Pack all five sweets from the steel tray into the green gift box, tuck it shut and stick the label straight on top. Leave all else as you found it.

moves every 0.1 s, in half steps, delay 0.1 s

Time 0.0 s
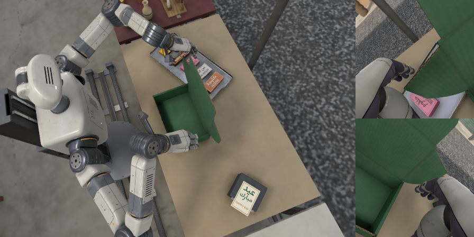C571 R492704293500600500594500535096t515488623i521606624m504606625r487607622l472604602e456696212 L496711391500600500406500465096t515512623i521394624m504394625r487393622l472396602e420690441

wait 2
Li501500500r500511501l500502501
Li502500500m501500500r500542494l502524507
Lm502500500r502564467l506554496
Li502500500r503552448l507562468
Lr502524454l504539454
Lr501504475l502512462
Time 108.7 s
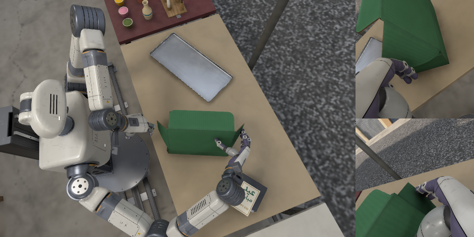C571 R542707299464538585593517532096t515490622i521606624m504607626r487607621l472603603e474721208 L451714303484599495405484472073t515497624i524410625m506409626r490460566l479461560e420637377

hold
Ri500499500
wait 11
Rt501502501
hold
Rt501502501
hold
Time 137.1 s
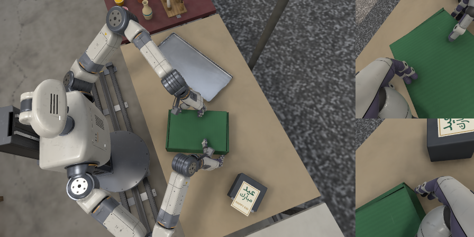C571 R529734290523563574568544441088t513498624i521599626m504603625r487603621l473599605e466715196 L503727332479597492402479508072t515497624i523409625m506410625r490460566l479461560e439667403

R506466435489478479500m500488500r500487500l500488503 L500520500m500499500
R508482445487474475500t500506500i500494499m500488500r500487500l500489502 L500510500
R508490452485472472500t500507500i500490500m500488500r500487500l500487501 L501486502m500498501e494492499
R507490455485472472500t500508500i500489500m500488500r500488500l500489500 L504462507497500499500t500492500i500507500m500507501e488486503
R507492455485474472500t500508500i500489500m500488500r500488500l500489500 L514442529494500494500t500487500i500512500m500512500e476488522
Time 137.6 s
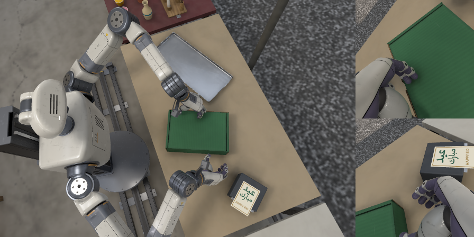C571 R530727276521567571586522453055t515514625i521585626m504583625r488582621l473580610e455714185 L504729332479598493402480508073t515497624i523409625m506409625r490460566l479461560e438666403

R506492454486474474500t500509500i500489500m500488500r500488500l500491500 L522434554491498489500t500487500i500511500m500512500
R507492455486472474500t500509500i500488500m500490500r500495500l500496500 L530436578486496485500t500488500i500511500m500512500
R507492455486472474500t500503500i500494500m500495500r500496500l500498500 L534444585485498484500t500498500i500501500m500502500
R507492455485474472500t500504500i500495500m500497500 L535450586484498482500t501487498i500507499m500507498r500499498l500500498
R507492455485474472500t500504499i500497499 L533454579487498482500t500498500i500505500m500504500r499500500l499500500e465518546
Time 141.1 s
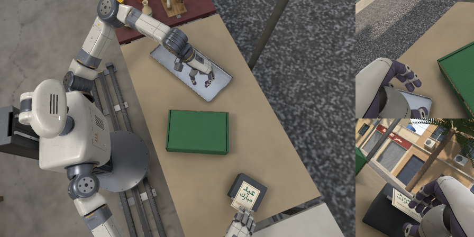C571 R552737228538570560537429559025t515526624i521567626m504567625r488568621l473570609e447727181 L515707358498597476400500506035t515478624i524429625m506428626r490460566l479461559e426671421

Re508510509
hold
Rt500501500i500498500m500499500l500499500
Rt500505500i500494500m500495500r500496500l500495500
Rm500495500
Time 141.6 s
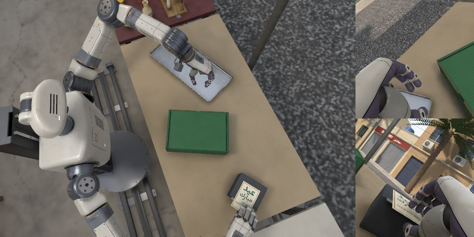C571 R554737231539569561537428559024t515527624i521566626m504567625r488568621l473570610e449729183 L515707358498597476400500506035t515478624i524429625m506428626r490460566l479461559e426671421

Rt500505500i500494500m500495500r500496500l500495500
Rt500505500i500494500m500495500r500496500l500494500
Rt500504500i500494500m500495500r500496500l500494500
Rt500505500i500494500m500495500r500496500l500494500
Rt500505500i500497500m500494500r500496500l500494500
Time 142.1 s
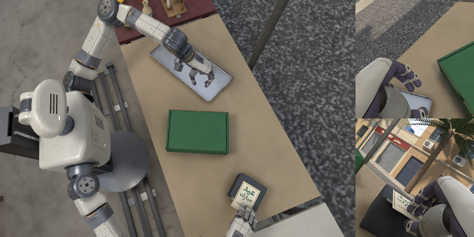C571 R554737231539569561537428559009t515534625i521557626m504558626r488561621l473561610e449729183 L515707358498597476400500506035t515478624i524429625m506428626r490460566l479461559e426671421

Ri500499499m500499499r500496500l500494500
Rt500503499i500496499m500498499r500491500l500493500
Rt501508497i499493498m500497498r500491500
Rt501508497i499492498
R501502502i499494498r500499499
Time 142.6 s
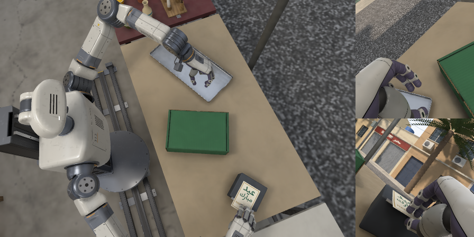C571 R554737231539569561536428559005t515536624i521555626m504556625r487553622l473552610e449729183 L515707358498597476400500506035t515478624i524429625m506428626r490460566l479461559e426671421

R501496502502500499500t501507498r501498499
R502484503506500498500i500494498e502510503
R502470503508500497500t501506498i500493497e502514506
R502460503507500496500t501506498m500498499r500498499e503514508
R499448498505500497500t501507498i500494498r500499500l500499500e505500504
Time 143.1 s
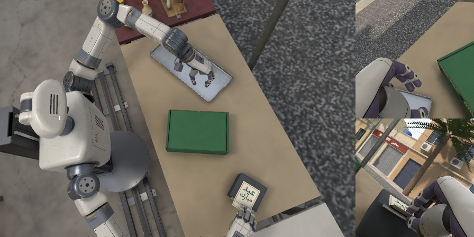C571 R555733232540566564535425556000t515540623i521552625m504554625r488551621l473551610e450731184 L515707358498597476400500506035t515478624i524429625m506428626r490460566l479461559e426671421

R498438497503500498500t501508498
R496430493t501508497i499494498m500497499
R496428493t501510497i499493498r500499500
R496436493t501510496i499492497m501496498r500499499
R498450497t501512496i499491497m501495498
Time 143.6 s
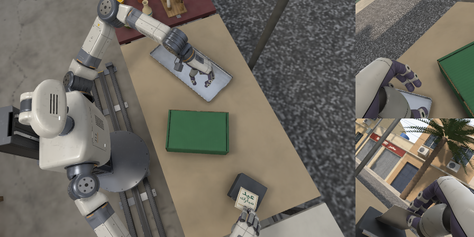C571 R554717231541564565534423554000t515541623i521552625m504554625r488550621l473550610e451727184 L515707358498597476400500506035t515478624i524429625m506428626r490460566l479461559e426671421

R499470498i499491496r500499499l500499500
hold
R500498500m500495498
hold
hold
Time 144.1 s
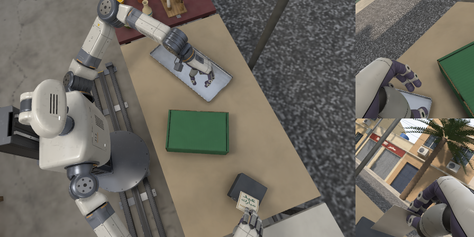C571 R553711231541564565534423554000t515541623i521551625m504554625r488549620l473550610e452725184 L515707358498597476400500506035t515478624i524429625m506428626r490460566l479461559e426671421

R492496517500498500500
R483488537500494500500
R471480563497490499500e494492494
R465476579497486499500e498490497
R458476590498484501500
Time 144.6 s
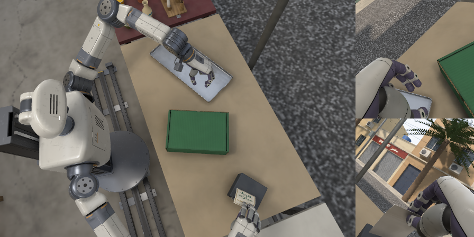C571 R549709239538565566531424557000t515541623i521551625m504553625r488549620l473550610e451724183 L515707358498597476400500506035t515478624i524429625m506428626r490460566l479461559e426671421

R456478596498484501500m500494497
R454484600497484502500
R454488600498484501500
R453494603498482501500e518500514
R455498601497482499500
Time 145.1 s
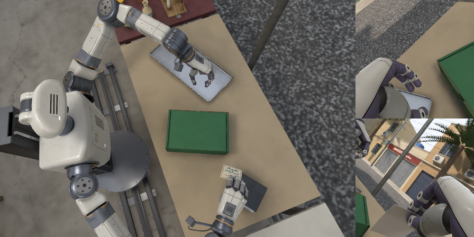C571 R538704263528567569524425562000t515541623i521551625m503553625r488549620l473550610e454725186 L515707358498597476400500506035t515478624i524429625m506428626r490460566l479461559e426671421

R456502599497482499500
R454506600498484501500
R454508600497484502500e529504527
R455506601497484502500e535498533
R455504601498482501500e538498538
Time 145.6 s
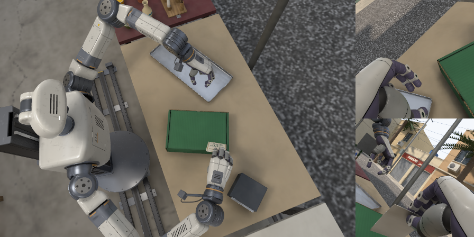C571 R526706289517569570515427567000t515541623i521551625m503553625r488549620l473550610e461725192 L515707358498597476400500506035t515478624i524429625m506428626r490460566l479461559e426671421

R456506599498484501500
R456506596498484501500i499492497m501494496r500501500
R461506588498486501500
R468506570497488499500
R478504547499492498500
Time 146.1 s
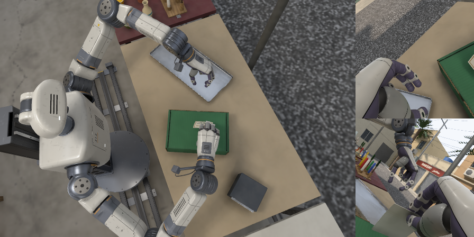C571 R516707310507570571507429570000t515541623i521551625m504552624r488549620l473550610e469726201 L515707358498597476400500506035t515478624i524429625m506428626r490460566l479461559e426671421

R489500524500496500500
hold
hold
hold
R502518499
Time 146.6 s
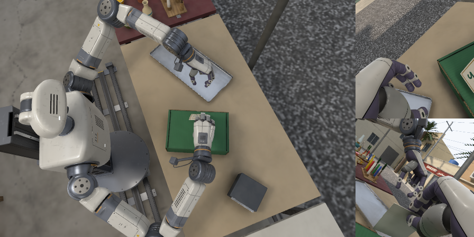C571 R513707317505571571504429571000t515541623i521551625m504552624r488550620l473550610e471726205 L515707358498597476400500506035t515478624i524429625m506428626r490460566l479461559e426671421

R502536496e490516492
R501548487e483520485
R500546477e479518478 L501502497
R497542469 L498510482502500499500
R498540463 L496522460
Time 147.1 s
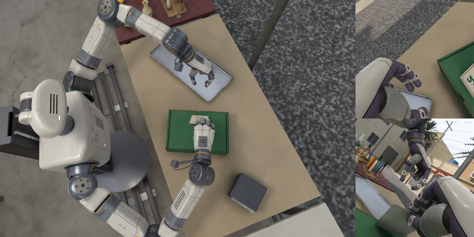C571 R513716314505571571504429570000t515541623i521551625m504552624r488550620l473550610e467731201 L515707358498597476400500506035t515478624i524429625m506428626r490460566l479461559e426671421

R498540463 L495538432504500500500
R498542466 L496548415507500500500e534482457
R496540472t501511496i499491496m501494497 L495554406507500500500e540478447
R498540475 L495550409506500498500e539482445
R498534482 L495542428504500500500e532490454
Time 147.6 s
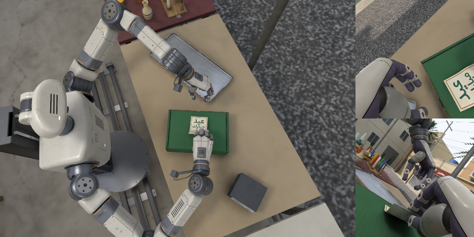C571 R512726305505571571504429570000t515541623i521551625m504552624r488550620l473550610e461735195 L514718340499598481400500506035t515478624i524429625m506428626r490460566l479461559e434668411

R500530488 L497528450504500500500
R500516493 L498514475
hold
hold
R499502503
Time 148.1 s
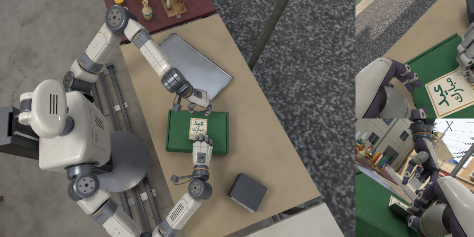C571 R512731303505570571504429570000t515541624i521551625m505552624r488551621l473550610e459737194 L514723331499599483400500506035t515478624i524429625m506428626r490460566l479461559e438667406

hold
L500510496
L499528484502502499500
L500542477506502498500
L500544474507500500500
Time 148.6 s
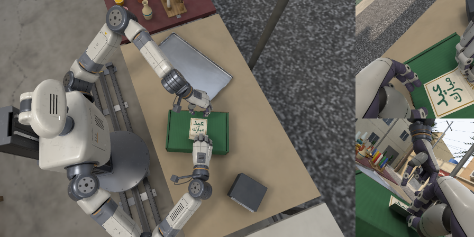C571 R512731303505571571504429570000t515540624i521551625m505552623r488551621l473550610e459737194 L514726329499599484400500507035t515478624i524429625m506428626r490460566l479461559e440668404

L499538472504500500500
L498528471
L497516469e512494474
L498506466
R498500501t501506498i500496499m500498499 L496504472
